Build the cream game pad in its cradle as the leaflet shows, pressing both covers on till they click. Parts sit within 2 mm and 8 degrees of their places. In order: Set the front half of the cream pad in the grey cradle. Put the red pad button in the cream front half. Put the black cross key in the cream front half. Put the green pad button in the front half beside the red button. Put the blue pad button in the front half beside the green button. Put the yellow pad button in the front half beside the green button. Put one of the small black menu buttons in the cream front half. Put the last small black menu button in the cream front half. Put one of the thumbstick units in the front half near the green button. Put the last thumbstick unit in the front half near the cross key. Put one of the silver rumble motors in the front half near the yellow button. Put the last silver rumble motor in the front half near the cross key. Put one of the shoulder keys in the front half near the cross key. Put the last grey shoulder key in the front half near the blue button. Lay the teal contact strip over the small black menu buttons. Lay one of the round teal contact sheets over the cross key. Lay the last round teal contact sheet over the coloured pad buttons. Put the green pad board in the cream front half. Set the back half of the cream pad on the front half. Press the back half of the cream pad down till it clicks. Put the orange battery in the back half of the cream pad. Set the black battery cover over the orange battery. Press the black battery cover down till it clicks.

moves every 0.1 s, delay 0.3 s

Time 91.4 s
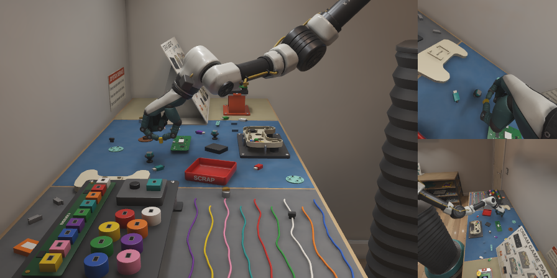C518 R473582489500600500401500513002t518534606i519557608m506544569r490541562l478540556e566527524

hold
hold
hold
hold
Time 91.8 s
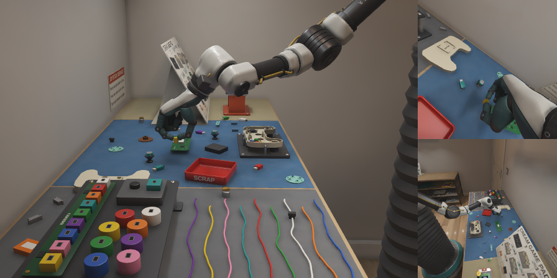C518 R480582489500600500401500513002t518534606i519557608m506544569r490541562l478540556e575527524

hold
hold
hold
hold
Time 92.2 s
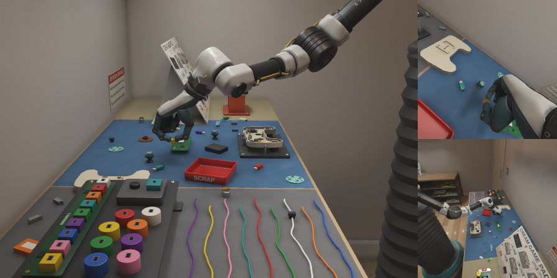C518 R479582489500600500401500513002t518534606i519557608m506544569r490541562l478540556e575527524

hold
hold
R513495503
R526493507500501500500
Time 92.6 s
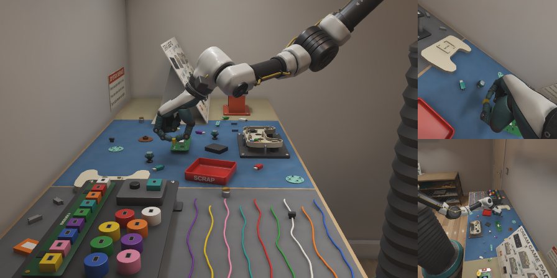C518 R479582489500600500401500513002t518534606i519557608m506544569r490541562l478540556e575527524

R541493512500502500500
R551494515500503500500
R558497516500504500500
R560497516500504500500
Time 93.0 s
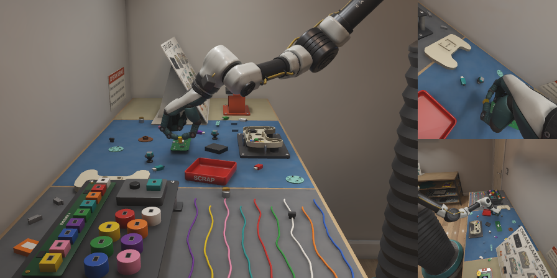C518 R483582490500600500401500514002t518534606i519557608m506544569r490541562l478540556e577528530

R560498516500505499500
R559497515500505499500
R558499515500504499500
R555499514500503499500
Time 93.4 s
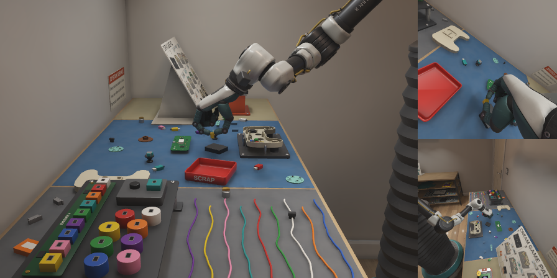C518 R506580496499600500402499519002t518534606i519557608m506544569r490541562l478540556e584528550

R547501512500503499500
R538502509
R525505506
R515506503
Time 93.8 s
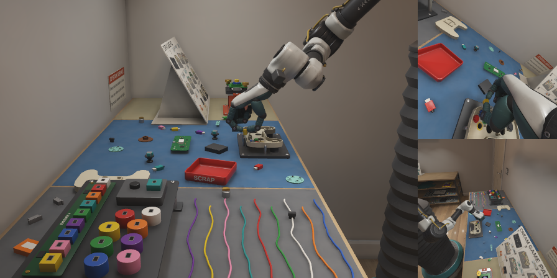C518 R525580501499600500403499523002t518534606i519557608m506544569r490541562l478540556e592525565

R506504500
R503502499
hold
hold
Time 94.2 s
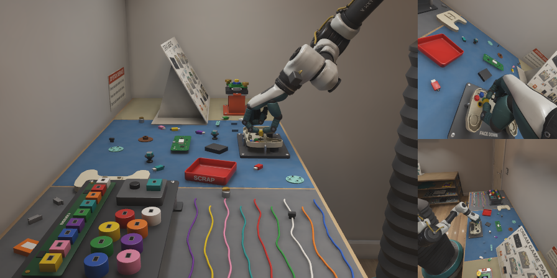C518 R537582504500600500403500525002t518534606i519557608m506544569r490541562l478540556e598525570

R500499498
hold
hold
R500504498
R500509497
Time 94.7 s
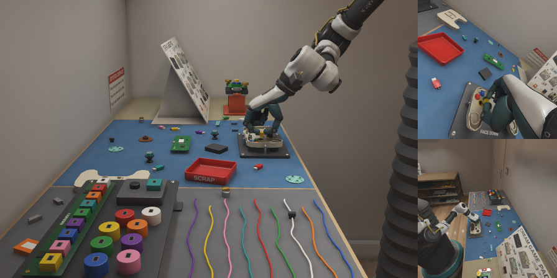C518 R537583504500600500403500525002t518534606i519557608m506544569r490541562l478540556e599526570

R501509497
R501504498
hold
hold
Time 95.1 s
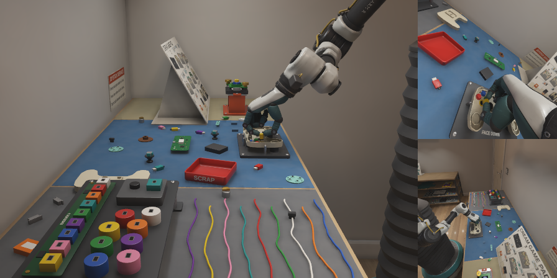C518 R537585504500600500403500525002t518534606i519557608m506544569r490541562l478540556e601528568

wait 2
R500499499
R500500498
hold
R500499498
hold
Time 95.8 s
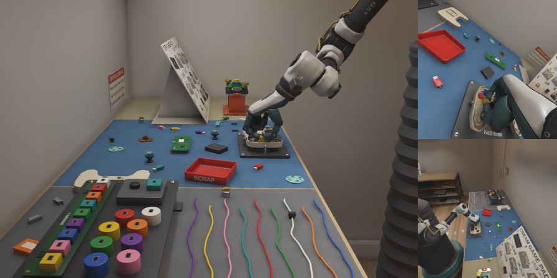C518 R537586504500600500403500525002t518534606i519557608m506544569r490541562l478540556e602529567

hold
R500500500
R500501501
R500502501
R501502499
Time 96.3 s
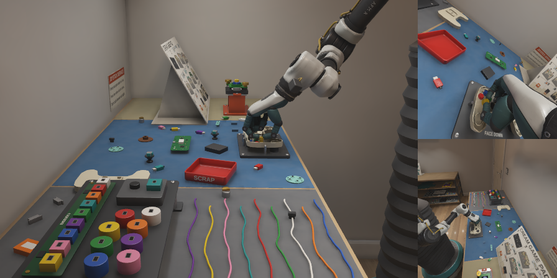C518 R537586504500600500403500525002t518534606i519557608m506544569r490541562l478540556e602530567

hold
R501500498
hold
hold
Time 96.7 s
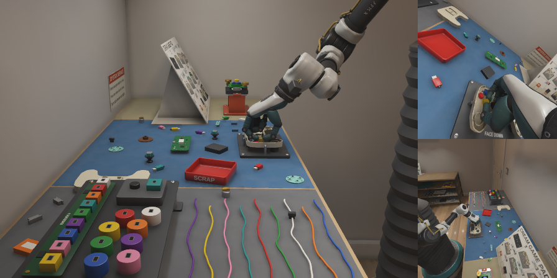C518 R537587504500600500403500525002t518534606i519557608m506544569r490541562l478540556e602530567

Rt500501500i500499500
Rt500501500i500500501
Rt500498500i500502500
Rt500497500
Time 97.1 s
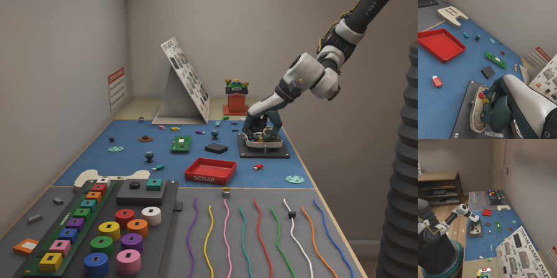C518 R537587504500600500403500525002t518534606i519557608m506544569r490541562l478540556e603530567

Rt500498500i500502500
Rt500500499
Rt500502500i499502501
hold
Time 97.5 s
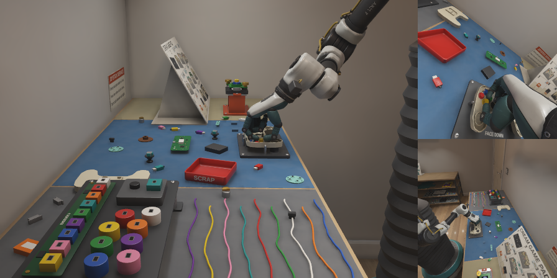C518 R537587504500600500403500525004t518532606i519558608m506544569r490541562l478540556e603530567

hold
Ri500502501
R500493497t500499500i500503501
R501482495
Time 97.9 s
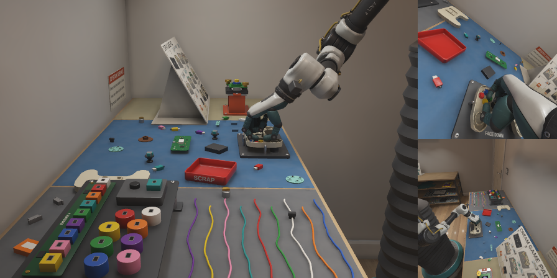C518 R537587504500600500403500525004t518533606i518559608m506544569r490541562l478540556e603530567

R500474484500498500500i500503500m500500501r500500501l500500501
R501473469500495500500i500501499m500500503r500500502l500500502
R501479454500488500500m500500504r500499503
R502487445500481500500r500500502
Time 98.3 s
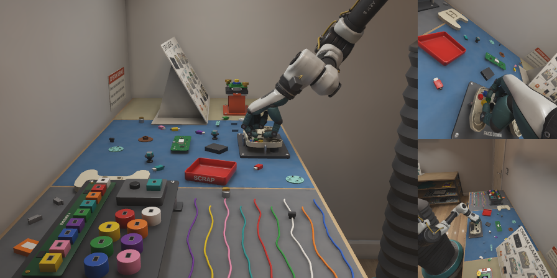C518 R537583503500600500403500525005t518532606i518561609m506544569r490541562l478540556e601529567

R502494442500475501500r500500502l500500501
R502497442499470501500m500500501
R501499445499468501500
R501499447498467501500l501499501
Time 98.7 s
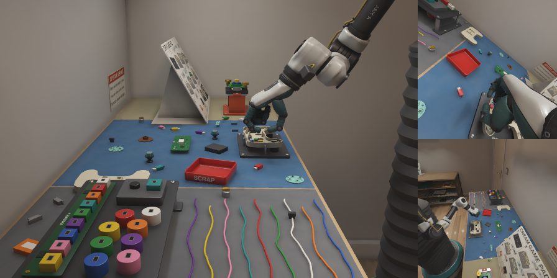C518 R537577486500600500400500507006t518532606i518562608m506544573r490541565l478540558e603537555

R501499449498467501500t500501500
R502499450498466501500
R502499451499467501500
R502499451499467501500
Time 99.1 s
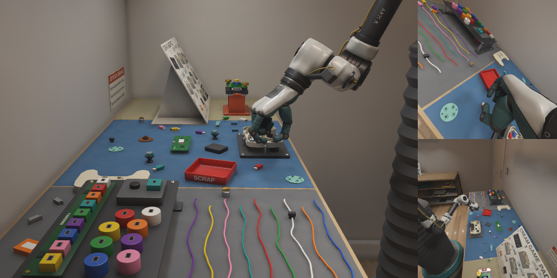C518 R537577465500600498406499466006t518532607i518562608m506544574r490541566l478540559e606544540

R502499450499467501500
R502499448498466501500
R502500447498467501500
R501502446499469502500
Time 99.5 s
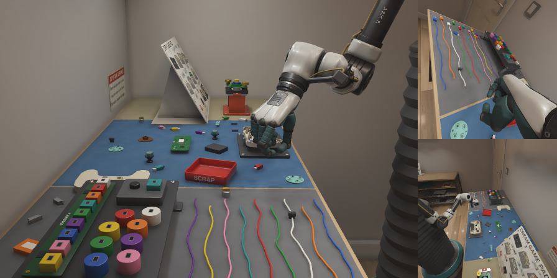C518 R537577445499600497430497429005t518533606i518562608m506544574r490541566l479539559e604545528

R502508448499472502500
R502516454499477501500
R502522467499484501500
R502525481499491501500
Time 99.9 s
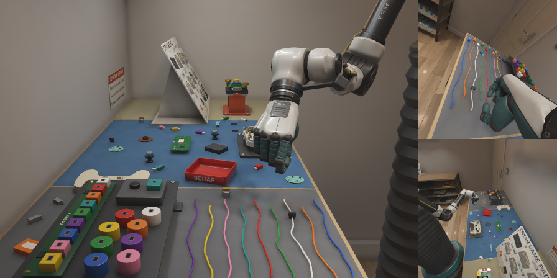C518 R537578425499600496466496406005t518533606i518562608m506544574r490541566l479539559e599542510

R501522493
R501515499
R501507500
R502502500500500500500
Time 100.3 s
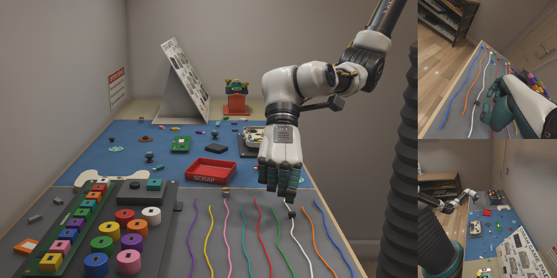C518 R537587413499600495485495401005t518533606i518562608m506544574r490541566l479539559e596537496

R501500500
hold
hold
hold
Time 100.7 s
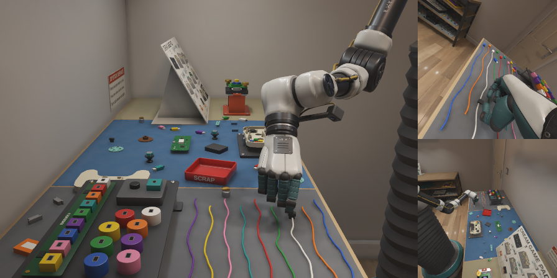C518 R538590412499600494486494401005t518533606i518562608m506544574r490541566l479539559e596537494

hold
hold
R502498501
R502498502
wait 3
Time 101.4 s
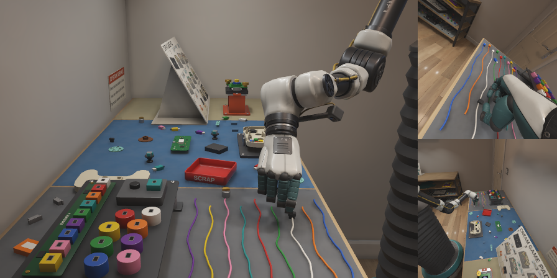C518 R537590413499600494485494401005t518533606i518562608m506544574r490541566l479539559e596537494

R505502499
R507506497501501500500
R507508497
R504505499500501501500
R502502500
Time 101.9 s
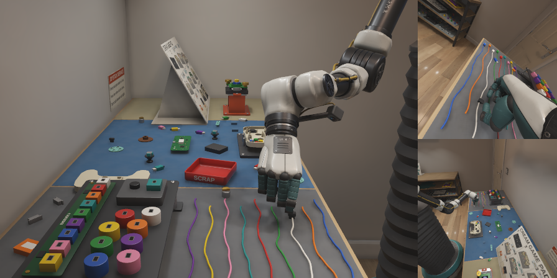C518 R538590413499600494485494401005t518533606i518562608m506544574r490541566l479539559e597537495

R501501501
R501499500
hold
hold
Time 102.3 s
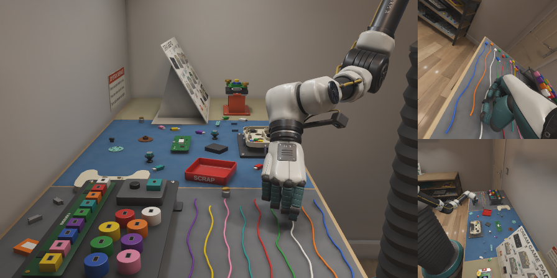C518 R539593412499600495484495401005t518533606i518562608m506544574r490541566l479539559e598537494

Rt500504500i500495500
hold
Ri500495500
Rt500502500i501495500
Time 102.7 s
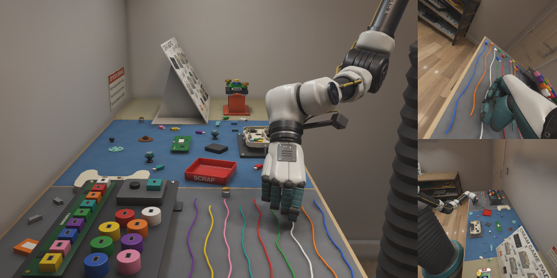C518 R539594412499600495484495401005t518533606i518562608m506544574r490541566l479539559e598537494

Ri501495500
Rt500497499i500499499
Rt500499499m500500499r500500499l500500499
Rt500501499i500498499m500500498r500500498l500500498
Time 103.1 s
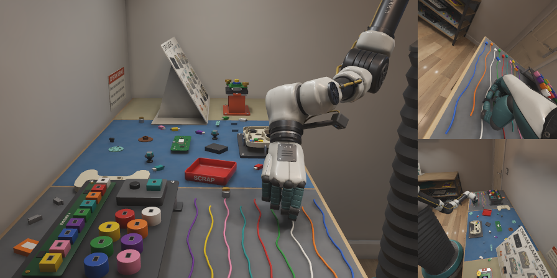C518 R539594412499600495484495401000t518536607i518557608m506544574r490541566l479539559e598537494

Rm500500497r500500497
hold
R501497501
Rl500500499
